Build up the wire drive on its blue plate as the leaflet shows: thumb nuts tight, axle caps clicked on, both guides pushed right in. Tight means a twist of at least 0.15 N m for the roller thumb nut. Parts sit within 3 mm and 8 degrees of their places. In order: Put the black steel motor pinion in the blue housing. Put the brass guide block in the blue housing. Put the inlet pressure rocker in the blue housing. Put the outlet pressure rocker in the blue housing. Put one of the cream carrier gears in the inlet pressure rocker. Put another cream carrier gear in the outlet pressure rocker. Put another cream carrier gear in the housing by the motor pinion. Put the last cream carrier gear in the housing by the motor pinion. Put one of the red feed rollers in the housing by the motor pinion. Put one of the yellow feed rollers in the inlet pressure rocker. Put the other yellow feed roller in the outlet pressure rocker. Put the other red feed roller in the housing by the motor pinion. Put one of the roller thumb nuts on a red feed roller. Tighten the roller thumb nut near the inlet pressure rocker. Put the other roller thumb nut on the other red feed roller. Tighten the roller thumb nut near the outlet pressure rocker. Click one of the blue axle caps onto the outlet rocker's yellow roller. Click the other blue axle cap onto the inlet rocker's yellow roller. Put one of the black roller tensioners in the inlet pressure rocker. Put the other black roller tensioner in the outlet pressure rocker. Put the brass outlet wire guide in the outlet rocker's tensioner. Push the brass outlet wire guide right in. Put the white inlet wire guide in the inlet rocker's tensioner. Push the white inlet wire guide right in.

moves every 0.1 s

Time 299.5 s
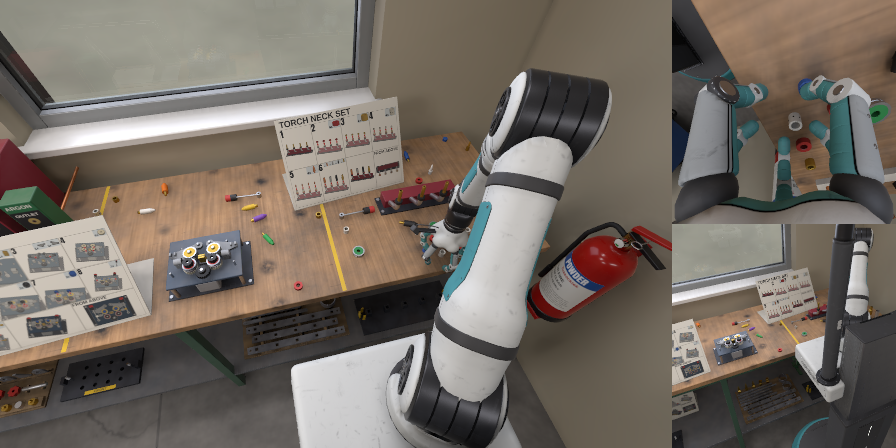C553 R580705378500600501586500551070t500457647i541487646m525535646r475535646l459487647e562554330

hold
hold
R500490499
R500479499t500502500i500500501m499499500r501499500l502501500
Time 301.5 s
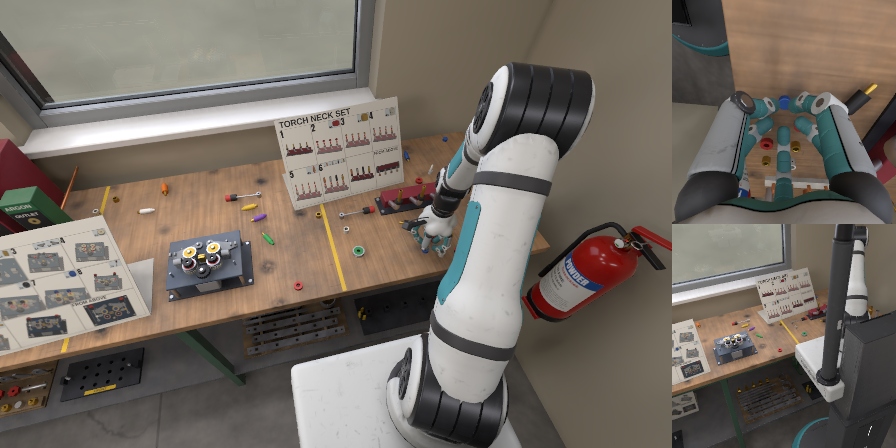C553 R572699385500600499558500582028t500478647i521493646m513518646r487518646l479493647e556552330

R499522499501501500500
R500519499
R501514499
R500507499
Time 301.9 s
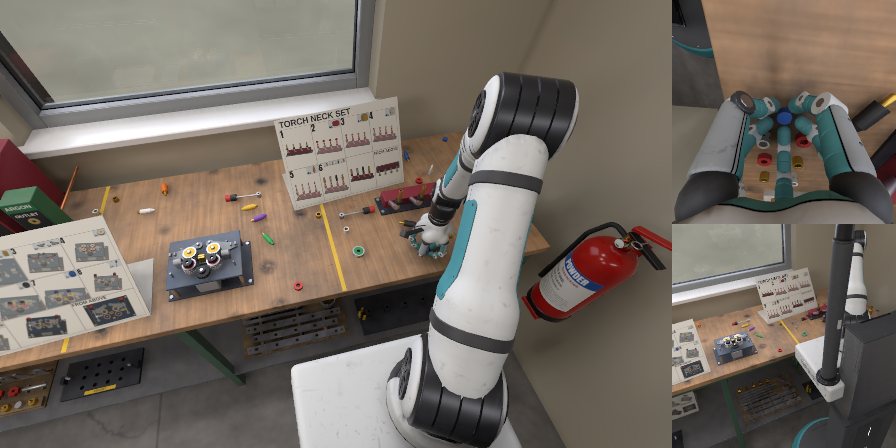C553 R572707385500600500558500581028t500478647i521493646m513518646r487518646l479493647e557557335

hold
R500499499
Rt500502500i499500500m499499500r501499500l502501500
Rt500505500i496501500m497497500r503496500l505502500
Rt500505500
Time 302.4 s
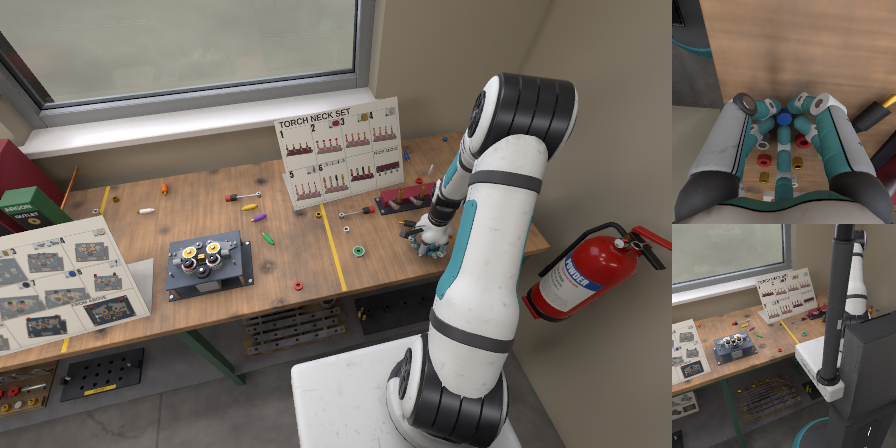C553 R572707385500600500558500581023t500481647i519494647m512517646r488516647l481494647e557557335

Rt500505500i496501500m497496500r503496500l505502500
Rt500505500i495502500m497496500r503496500l505502500
Rt500505500m497496500r503496500l505501500
Rt500500499i499500500m500499500r500500499
Rt500504498i495501497m497495497r503495497l505501497
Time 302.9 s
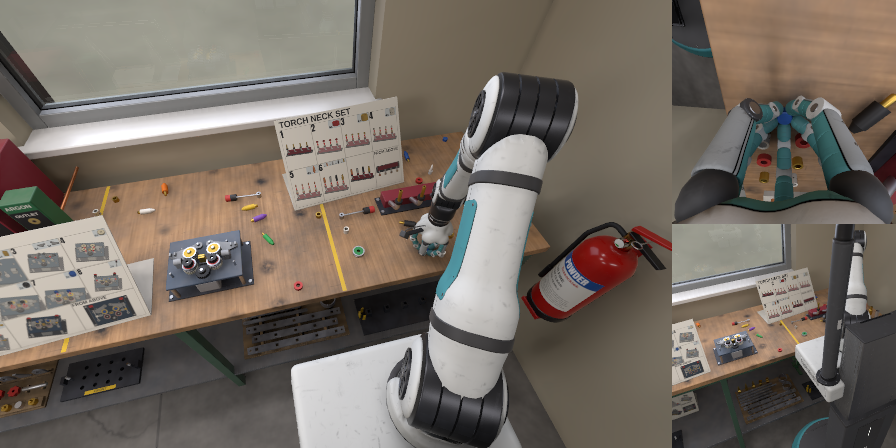C553 R572707385500600500558500581017t500485648i516495647m510514648r490514648l485495648e557557335

Rt500507496i491503494m494491494r506491494l510503494
Rt500509496i489504494m493490494r507490494l511504493
Rm493491494
hold
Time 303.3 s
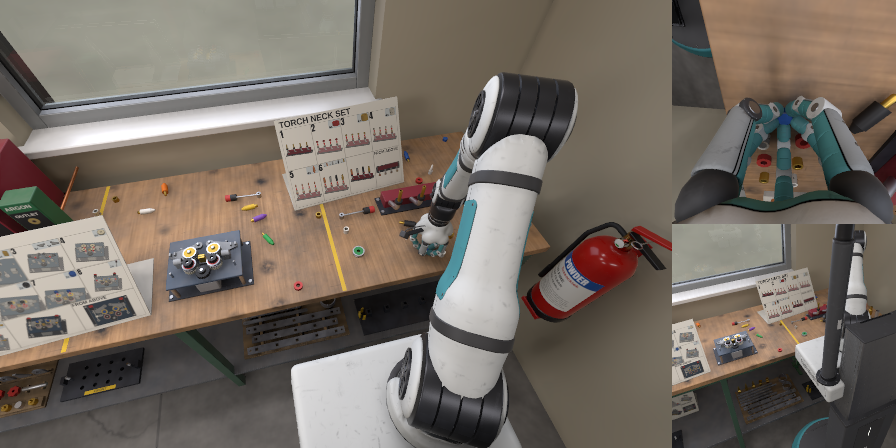C553 R572707385500600500558500581015t500485647i516495646m510513647r491512646l486496647e557557335

Ri490503494r507492494
hold
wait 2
R500487499
R499473499
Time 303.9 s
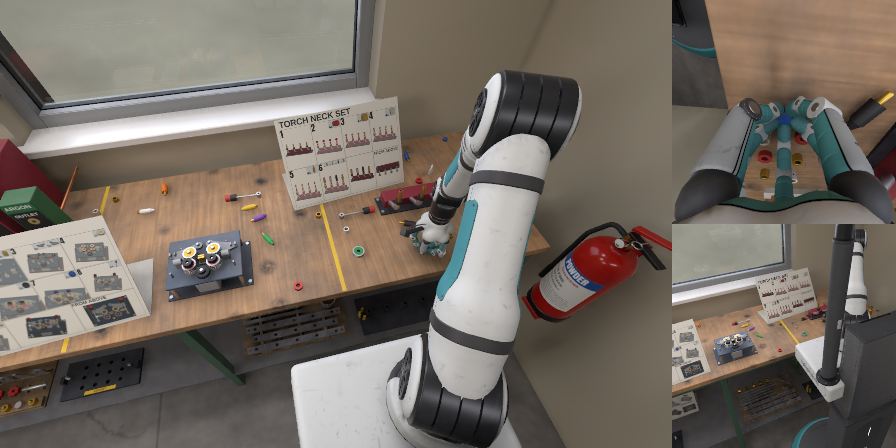C553 R572705385500600500558500581015t500485647i515495646m510513647r491513646l486496647e557556333

R492464499500502500500
R481462497500504500500
R467470496500506500500
R455480495500508500500
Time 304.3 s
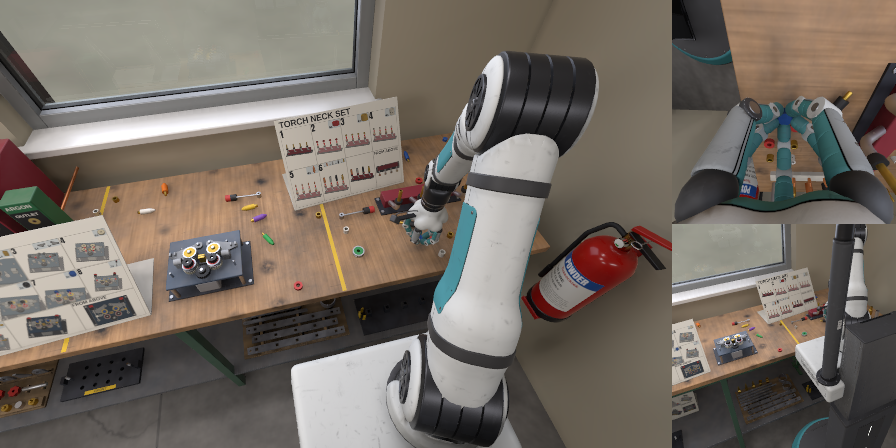C553 R561690385500600501564499577015t500485647i515495646m510513647r491513646l486496647e550546325

R450487495500509501500
R449489495500510501500
R449490495499510501500
R449490495500509501500
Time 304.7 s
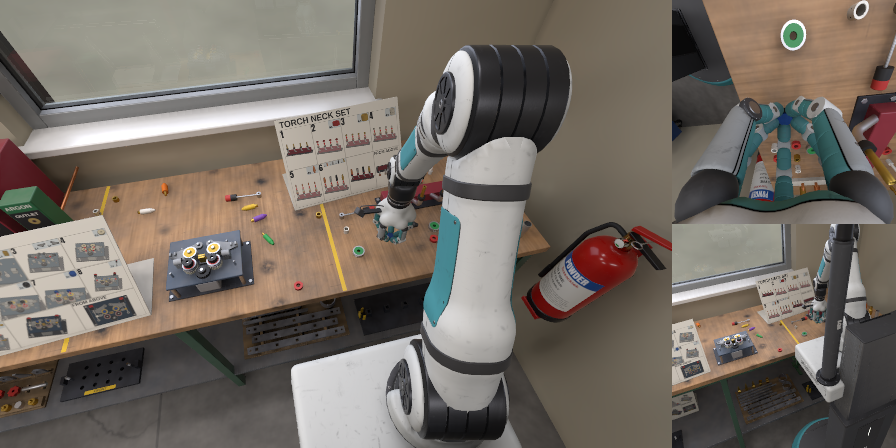C553 R538685383500600500575500566015t500485647i515495646m510513647r491513646l486496647e540542320

R450491495500509501500t500508496i490502495r507493495
R450491495500509500500
R449492495500509500500
R449491495500509501500
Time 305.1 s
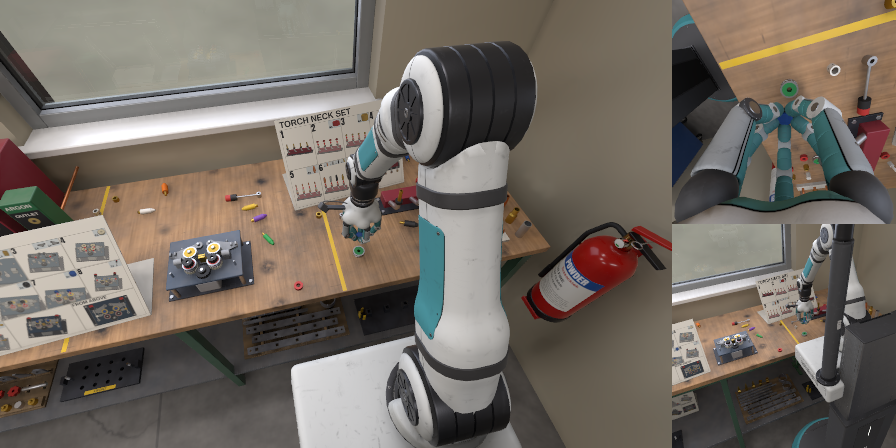C553 R515681381501600501583499555015t500485647i515495646m510513647r491513646l486496646e530541317

R450491495500509501500
R450491495500510501500
R450491495500510501500
R450490495500509501500
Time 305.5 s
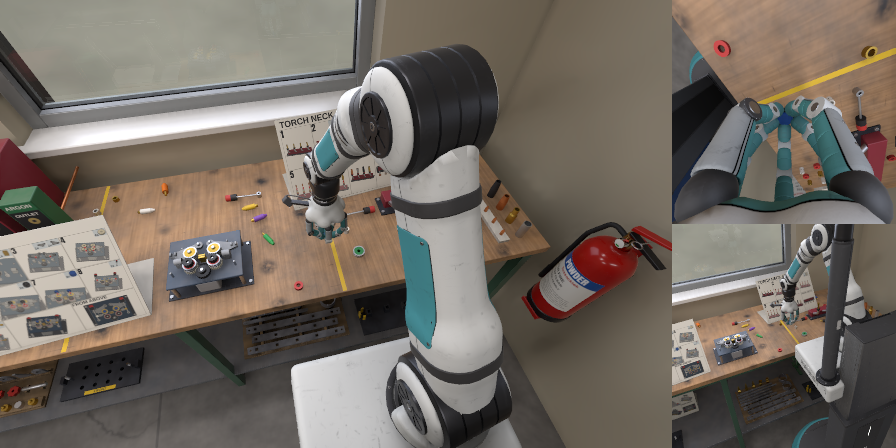C553 R495678380501600501590499544015t500485647i515495646m510513647r491513646l486496646e522541315

R450491494499509501500m492491494l509503495
R450491495500509501500
R450491495500509501500
R450490495500509501500
